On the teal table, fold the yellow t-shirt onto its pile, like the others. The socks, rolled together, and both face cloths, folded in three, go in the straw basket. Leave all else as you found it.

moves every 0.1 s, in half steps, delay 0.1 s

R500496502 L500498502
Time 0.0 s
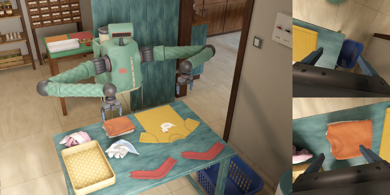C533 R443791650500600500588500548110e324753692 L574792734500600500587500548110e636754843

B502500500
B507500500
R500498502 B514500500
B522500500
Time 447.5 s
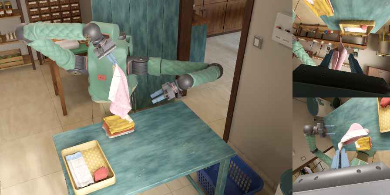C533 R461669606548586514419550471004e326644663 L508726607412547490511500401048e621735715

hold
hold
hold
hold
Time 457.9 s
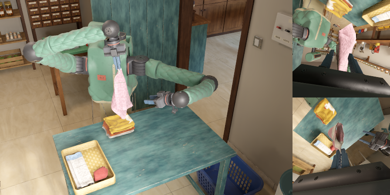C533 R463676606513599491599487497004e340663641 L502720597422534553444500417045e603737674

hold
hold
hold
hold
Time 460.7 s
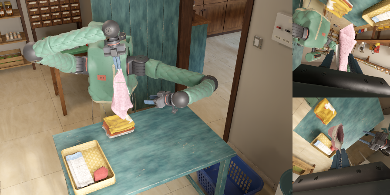C533 R463676606513599491599487497004e340663641 L502720597422534553444500417045e603737674

L500498525500486500500
L499498531500482502497
L497498538500478502500
L494500541501474504500
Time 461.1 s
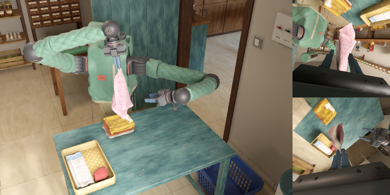C533 R463676606513599491599487497004e340663641 L502720602417533544453499412045e608738681

L492500543501472504500
L492500541501472504500
L487498540501474504500
L485500539503474503495
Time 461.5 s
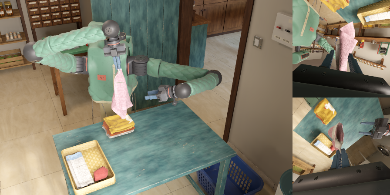C533 R463676606513599491599487497004e340664641 L501721610409531527472499404042e615739696

L481500540503476503500
L480498538500476502500
L478498534500476502500
L475500533501476504500
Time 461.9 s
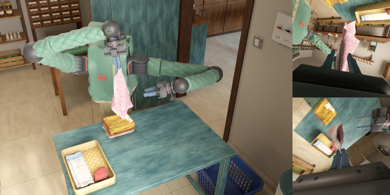C533 R463676606513599491599487497004e340664640 L497722618404528508492500400039e621738712

L471500532501476504500
L468500530501476504496
L468498528500478502500
L465498527499478502500
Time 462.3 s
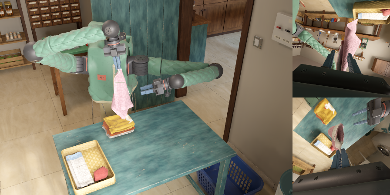C533 R463676606513599491599487497004e340664640 L491722624404526492508501400035e623738722

L468498522499480502500
L474498519499484502500
L479498513499488502500
L484498510498492500500
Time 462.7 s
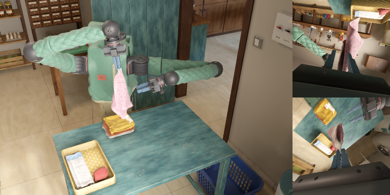C533 R463676606513599491599487497004e340664640 L486722628405524481520500402035e623737725

L489498505500496500500
L495496503
hold
hold
hold
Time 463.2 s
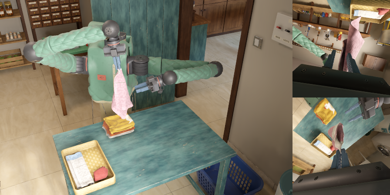C533 R463676606513599491599487497004e340664640 L484722628405524478522500403035e623737726

hold
hold
hold
hold
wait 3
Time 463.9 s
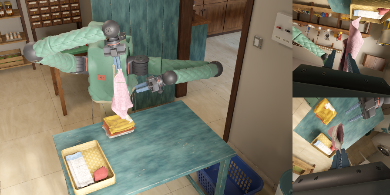C533 R463676606513599491599487497004e340664640 L484722628405524478522500402035e623737726

hold
hold
hold
hold
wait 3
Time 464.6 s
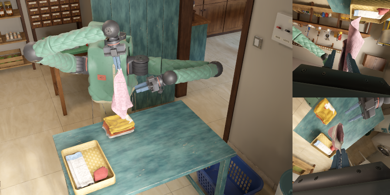C533 R463676606513599491599487497004e340664640 L484722628405524478522500402035e623737726

hold
hold
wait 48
L494498501
L490498500500500500497
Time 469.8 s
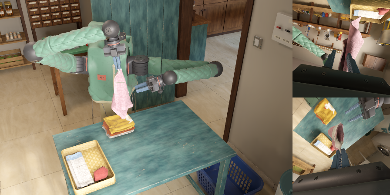C533 R463676606513599491599487497004e340664640 L484722628405524478522500402035e623737726

L484498500
L479498497
L475498498e493498473
L474498496e493496473
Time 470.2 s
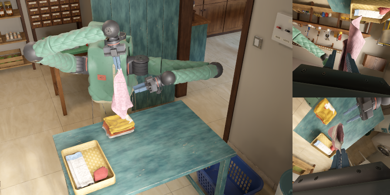C533 R463676606513599491599487497004e340664640 L481723627405524479522500402032e623737722

L474496496
L473498498
L473500498
L472502496
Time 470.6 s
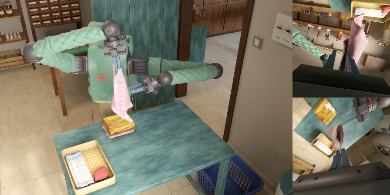C533 R463676606513599491599487497004e340664640 L476723626405524479522500402032e622736718

L472502496
L473502498
L475502498
L477504497
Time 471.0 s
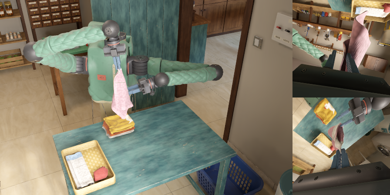C533 R463676606513599491599487497004e340664640 L471724625405524478522500402032e620737711

L479504499
L486502501
hold
hold
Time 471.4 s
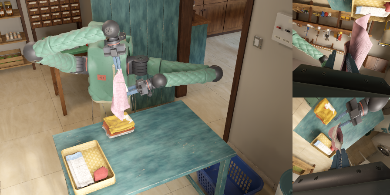C533 R463676606513599491599487497004e340664640 L468725624405524479522500402032e619737709

hold
hold
hold
hold
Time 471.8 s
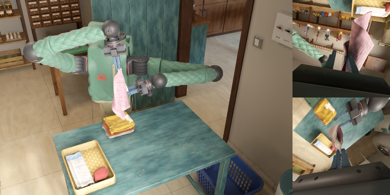C533 R463676606513599491599487497004e340664640 L468725624405524479522500402032e619737709

hold
hold
hold
hold
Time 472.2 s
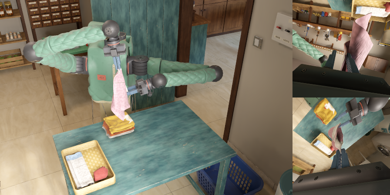C533 R463676606513599491599487497004e340664640 L468725624405524479522500402032e619737709

hold
hold
hold
hold
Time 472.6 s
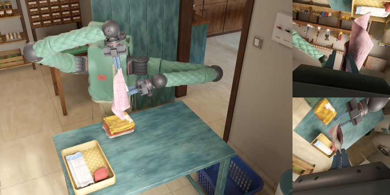C533 R463676606513599491599487497004e340664640 L468725624405524479522500402032e619737709

hold
hold
hold
hold
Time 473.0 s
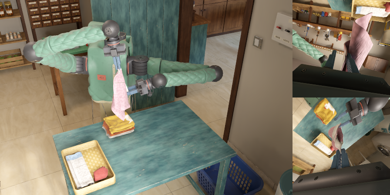C533 R463676606513599491599487497004e340664640 L468725624405524479522500402032e619737709

hold
hold
hold
hold
L496498499500500498489
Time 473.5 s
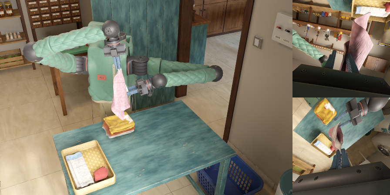C533 R463676606513599491599487497004e340664640 L468725624405524479522500402032e619737709

L493498498500500498478
L493498498
L495498497500500500480
L497496497
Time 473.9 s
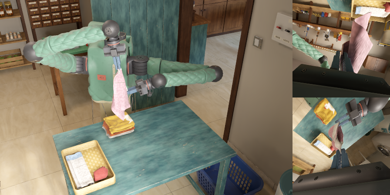C533 R463676606513599491599487497004e340664640 L468725623405524479522500402010e619737707

L498496499
hold
hold
hold
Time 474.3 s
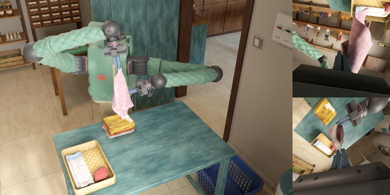C533 R463676606513599491599487497004e340664640 L468725623405524479522500402003e619737707

hold
R497498505500502500500 L500498500498500499500
R499498504500504500500 L506500499497500497500
R501498506500508500500 L509500496497500495500
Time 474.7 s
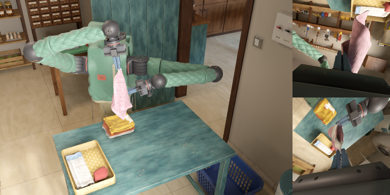C533 R463676606512599491599487496004e340664640 L468725622405525478522500402003e619737707

R504498507502510500500 L511502495496500493500
R504500509501514498500 L515502494496502491500
R504502509501516498500 L518504491495502489500
R505502511502520500500 L522504490493504487500
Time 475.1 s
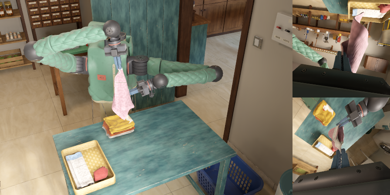C533 R464677607512599491598487489004e341663641 L471726621407528478522496402003e619737708

R507502513504522499500 L524504488492504485500
R512504514504526499500 L530506487492504483500
R512506514504528499500 L531506484491504482500
R512508516506530499500e519490503 L535506483489506482500e500492498
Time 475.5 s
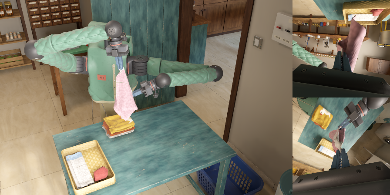C533 R466678609512599492595487473004e342661642 L476728618409537479518489402003e620736709

R512508516506532499500 L535506481489506480500
R512508516504532499500 L535506481491506480500
R512510516504532499500 L535506481491506480500
R512510516504532499500 L535504481491508480500
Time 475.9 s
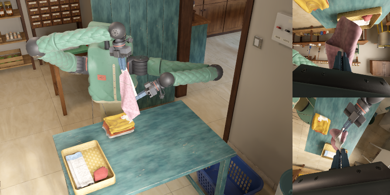C533 R470681612510599493587488452004e345658644 L484730614414547480512481403003e620735709

R512512516504530499500 L535504481491508480500
R514514515504530499500 L535504481491508480500
R514516515504532499500 L535506483491510480500
R514516515504532499500e523492501 L535506483491510482500
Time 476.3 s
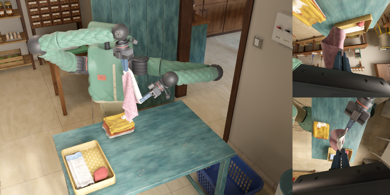C533 R473684614509599493574489434004e347656645 L492732609421558481503473404003e619734707

R514518515504532499500e523490503 L533504482493510481500
R514518517504532499500 L535504481493508479500
R514520515504530499500 L533504482493510479500
R514522515504532499500 L533504482493510481500
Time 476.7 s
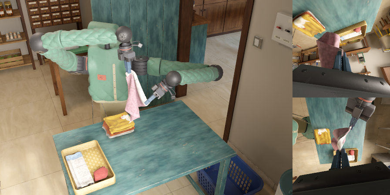C533 R477689617508600495554491417004e350652647 L501734605429569484491468406003e618733704

R516522515502532500500 L533504482493510481500
R516524515502532500500 L533502482493510481500
R516524517504532499500 L533502484493512481500
R516526515504532499500e531496501 L531502484493512481500
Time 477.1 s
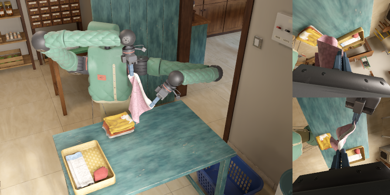C533 R480694619507600495537493407004e353651648 L507735601437576485481466408003e617733702

R517528512502530500500e533494500 L529502485495512481500e491492480
R520528514502530500500e534496498 L529502485495512481500e490490478
R520530514502532500500e536498495 L531502482495514481500
R517532512502532500500e534500498 L529504485495514481500
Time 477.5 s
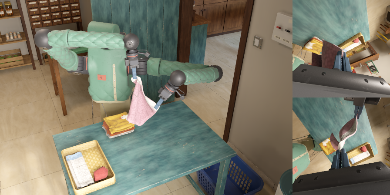C533 R485701622505600496512495401004e358648650 L515736597447584488467467412003e616730698

R517534512502532500500 L529504485495512481500
R519534512504532499500 L530504487498512482500
R521534511502532500500 L529502485498514482500
R521536511502532501500 L527502485497514480500
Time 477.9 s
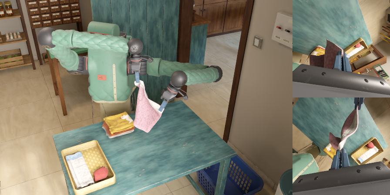C533 R489708624505600497492497400004e362647651 L521737593456589490456469416003e615730695

R521536511502532501500 L528504487497514480500
R521538509502532500500 L528504487498514482500
R521538509502532500500e545502499 L526502487498514482500
R523540511502532500500 L526502487500514482500
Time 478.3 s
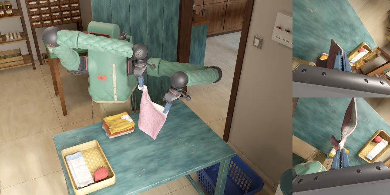C533 R494716625503600498469499405004e368646651 L528739590467594492444474421003e613729692

R523540511502532501500 L526502489500514482500e488490478
R523542509502530501500 L524502490500514482500
R524542506500532500500 L524502490500516482500
R524542506500532500500 L524504488502516483500
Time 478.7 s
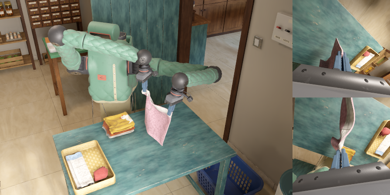C533 R500727627502600499446500416004e378644653 L534740587481598495432483428003e611727688

R522538507500528500500 L522502490502514483500
R520536505502526501500 L519500493501512485500
R517532504502524501500 L516500496501510487500
R517528504500522500500 L514500497501510487500
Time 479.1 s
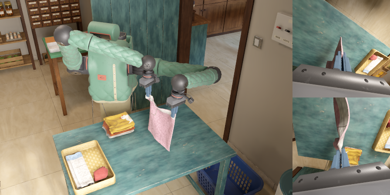C533 R505735627501600500430500428004e385645653 L539742585491600498424491435003e610726686

R516524504500518500500 L511500495502510489500
R511518503500516500500 L510498498502508491500
R509516504500514500500 L506498499501506494500
R507510502500510500500e530510497 L504498499501504494500
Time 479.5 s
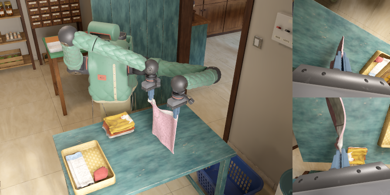C533 R508740628500600500423500437004e389645654 L542742583497600499421497439003e609726684

R505506503500508500500 L502498501501504496500
R500502502 L500496502
hold
hold
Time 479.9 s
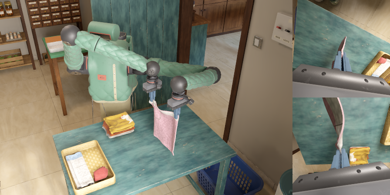C533 R510743628500600500419500441004e392645655 L543743583500600500419500441003e609726684

hold
hold
hold
hold
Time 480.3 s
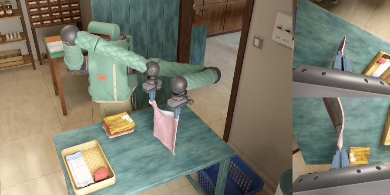C533 R509743628500600500419500441004e392645655 L543743583500600500419500441003e609726684

hold
hold
hold
hold
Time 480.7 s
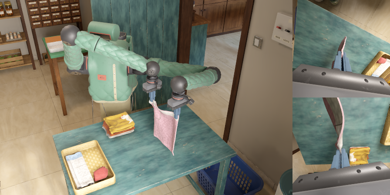C533 R510743628500600500419500441004e392645655 L543743583500600500419500441003e609726684

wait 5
R497496505 L498496500
L500496500
R496498507 L501496498
R494498508 L503496497
R492496508 L503496495
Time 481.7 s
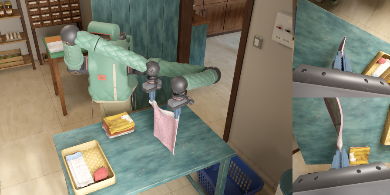C533 R509743628500600500419500441004e392645655 L543743582500600500419500441003e608726683

R492496508 L501496496
R494496508 L500496498
R496498507 L500496500
L500496500
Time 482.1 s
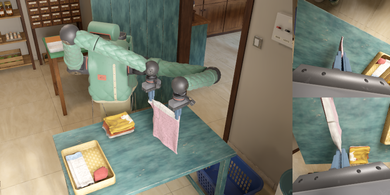C533 R508742630500600500419500441004e391644655 L544743581500600500419500441003e608726683

hold
R497496503
hold
hold
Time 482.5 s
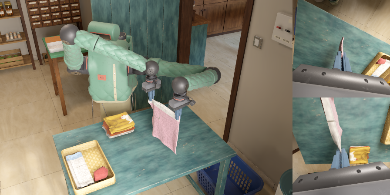C533 R508743630500600500419500441004e391644655 L544743581499600500419500441003e608726683

hold
hold
hold
hold
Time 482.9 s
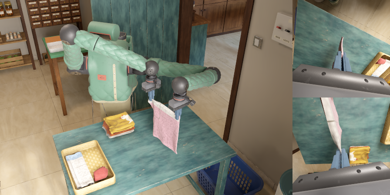C533 R508742630500600500419500441004e391644655 L544743581499600500419500441003e608726683

hold
hold
hold
hold
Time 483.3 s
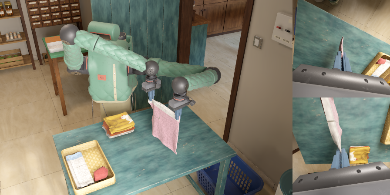C533 R508742630500600500419500441004e391644655 L544743581499600500419500441003e608726683

hold
hold
hold
hold
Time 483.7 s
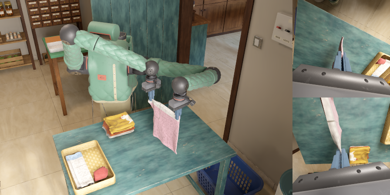C533 R508742630500600500419500441004e391644655 L544743581499600500419500441003e608726683

hold
hold
hold
hold
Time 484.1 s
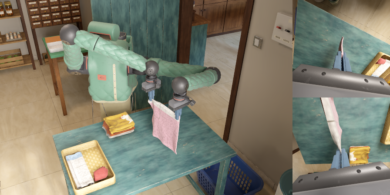C533 R508742630500600500419500441004e391644655 L544743581499600500419500441003e608726683

hold
R497500503 L499498502
R496502501 L497500503
R496504501 L497502503
R496506501 L494504501
R494508499 L494508499
